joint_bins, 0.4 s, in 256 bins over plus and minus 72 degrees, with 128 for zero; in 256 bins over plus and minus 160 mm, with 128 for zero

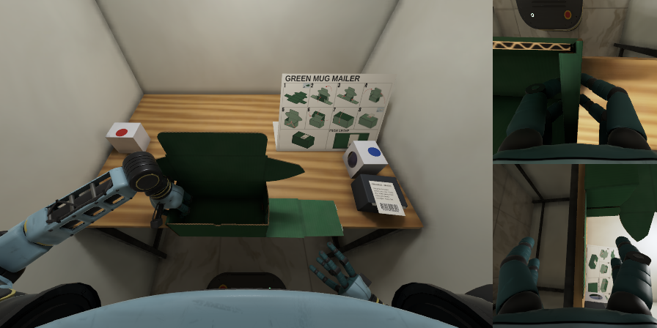R joints -53 -9 31 103 113 -76 -121, 208 -229 772, 77 62 -14, 15 5 99, 112, tips 19 -66 131, 19 66 131, -19 66 131, -19 -66 131. L joints 18 57 -39 130 57 -94 -36, 338 209 839, 1 -7 -100, 0 100 -7, 2, tips 18 11 129, 19 -7 130, -19 -7 130, -19 11 130. Torso joints 696. Base. Head 0 54. Camera 122 0 1387, 58 0 -81, 0 -100 0

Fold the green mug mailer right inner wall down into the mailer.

150 126 135 95 135 132 110 255 128 128 128 128 128 128 128 128 128 128 128 128 128 128 128 128 128 128 128 0 128 128 128 128 128 128 128 128 128 128 128 128 128 128 128 128 128 128
